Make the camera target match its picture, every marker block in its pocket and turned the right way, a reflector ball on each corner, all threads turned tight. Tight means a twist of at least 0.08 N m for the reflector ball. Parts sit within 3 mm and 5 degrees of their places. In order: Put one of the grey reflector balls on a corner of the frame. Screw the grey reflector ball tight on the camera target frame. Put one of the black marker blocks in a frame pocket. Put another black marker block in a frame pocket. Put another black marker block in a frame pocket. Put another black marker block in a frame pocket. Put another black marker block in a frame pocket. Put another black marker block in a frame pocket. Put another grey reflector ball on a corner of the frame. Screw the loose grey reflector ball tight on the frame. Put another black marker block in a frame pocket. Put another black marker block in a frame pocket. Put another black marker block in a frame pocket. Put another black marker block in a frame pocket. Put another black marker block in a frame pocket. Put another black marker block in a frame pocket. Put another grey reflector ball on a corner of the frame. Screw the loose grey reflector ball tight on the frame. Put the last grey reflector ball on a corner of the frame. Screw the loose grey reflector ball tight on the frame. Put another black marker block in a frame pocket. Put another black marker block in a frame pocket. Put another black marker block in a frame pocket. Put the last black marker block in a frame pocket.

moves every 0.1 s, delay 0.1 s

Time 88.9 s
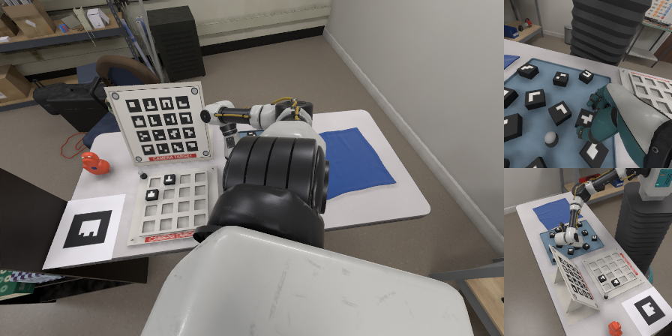C557 R493669366540591498495500400030t515516624i515578625m506544574r490540566l478539560e525591344 E425557

R501499499500499500500
R502501500
R501505500
R500509499
R499510498
R499508498
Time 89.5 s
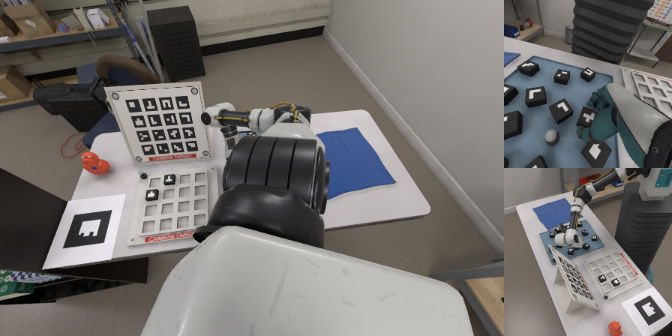C557 R494672366540591498496500400030t515516624i515578625m506544574r490540566l478539560e524594343 E425557

R500504498
hold
R500499499
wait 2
Rt500505500i500495500
R500499499
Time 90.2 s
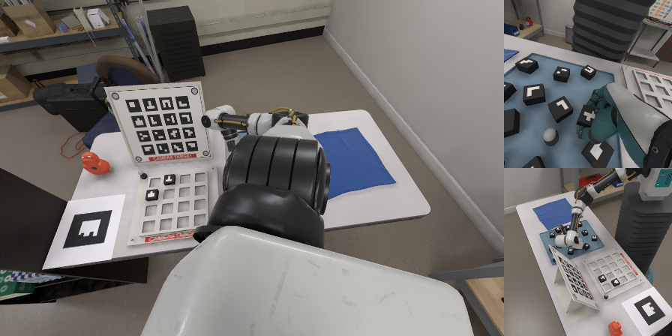C557 R494674366540591498496500400030t515516624i515578625m506544574r490540566l478539560e522597341 E425557

R500498499
Rt500504500i500496500
Ri500496500
Rt500499500i501499500
Rt500506499i501493499m500500499r500500499l501501499
